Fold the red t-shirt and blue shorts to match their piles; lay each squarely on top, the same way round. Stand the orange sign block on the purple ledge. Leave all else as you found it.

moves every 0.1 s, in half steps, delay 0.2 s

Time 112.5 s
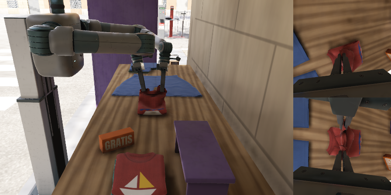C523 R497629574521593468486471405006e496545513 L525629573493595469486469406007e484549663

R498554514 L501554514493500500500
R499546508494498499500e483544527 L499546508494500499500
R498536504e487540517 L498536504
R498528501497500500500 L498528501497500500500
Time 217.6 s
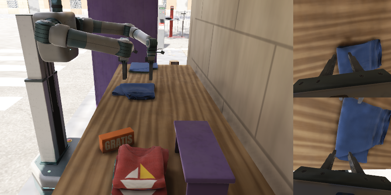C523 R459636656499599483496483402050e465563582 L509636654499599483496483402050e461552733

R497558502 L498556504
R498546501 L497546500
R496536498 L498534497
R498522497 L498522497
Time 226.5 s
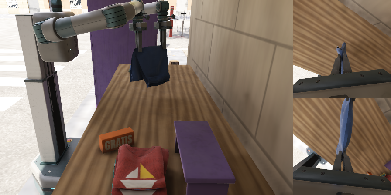C523 R490572604505600494562492422007e461515528 L530573635506600493562491422007e470516704

R587498466495452494500 L523496518495454494500
R589498469494454492500 L522496516495454494500
R589498472494454492500 L522498513497456492500
R590498474496454491500 L521498512497456492500
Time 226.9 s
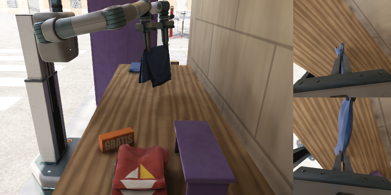C523 R504572598509599493580488441006e461517527 L534572639510599493580487441007e469515706

R589498476496456491500 L520496510497456492500
R591498478496456491500 L519496509497456492500e501496492
R587498483496458491500 L519496506497458492500e502492486
R582498487497462490500 L518496504498462491500
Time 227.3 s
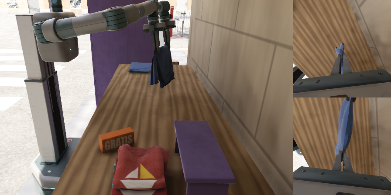C523 R521572594515599494592484465006e462518529 L539573641516598494592483465007e469515707

R574498490498466491500 L517496503500466493500
R566498491498470491500 L513496501500470493500
R557496493500474493500 L510498500499474496500
R548496494500478493500 L507498500499478496500
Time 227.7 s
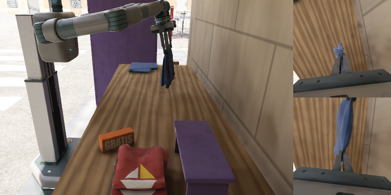C523 R534572592520598497597480485006e463520532 L542572642521598497597479485007e469513706

R538496497498482494500 L506496501499482496500
R526498498499486496500 L504496502499486496500
R516498498 L501496502
hold
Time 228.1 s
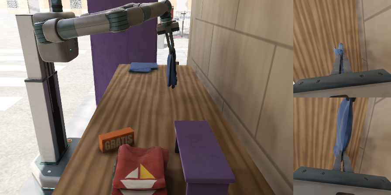C523 R541572591523597499597477495006e464520534 L543573642523597499597477496007e469513705

R502496499499498498500
hold
hold
hold
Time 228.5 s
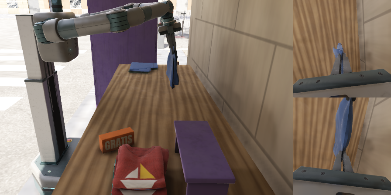C523 R543572591524597500597476499006e464520535 L544572642524597500597476499007e469513705

hold
hold
hold
hold
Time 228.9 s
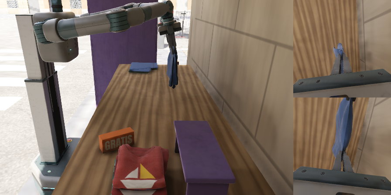C523 R543572591524597500597476499006e464520535 L544572642524597499597476499007e469513705

hold
hold
hold
hold
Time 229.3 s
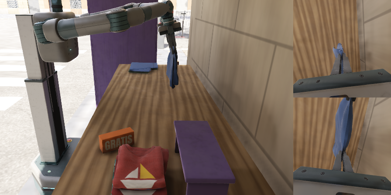C523 R543572591524597500597476499006e464520535 L544572642524597499597476499007e469513705

hold
hold
hold
hold
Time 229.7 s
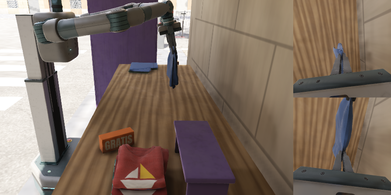C523 R543572591524597500597476499006e464520535 L544572642524597499597476499007e469513705

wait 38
B500501500
B500505500
B499511500
B498518499
B497525499
B497531500
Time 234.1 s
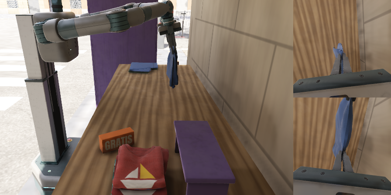C523 R543573593524597500597476499006e464520538 L544573644524597500597476499007e469513709

B496537500
B495543500
B495548499
B494553499
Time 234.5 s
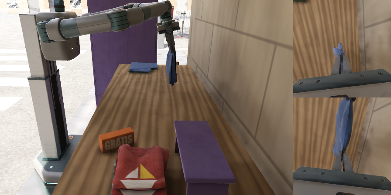C523 R542572607524597500597476499006e463520553 L543572658524597500597476499007e468513724

B494558499
B493563500
B493566500
B493569499
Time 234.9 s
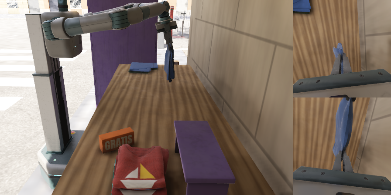C523 R541572629524597500597476499006e461520577 L542572680524597500597476499007e467513747

B493571499
B492573499
B491575500
B492576499
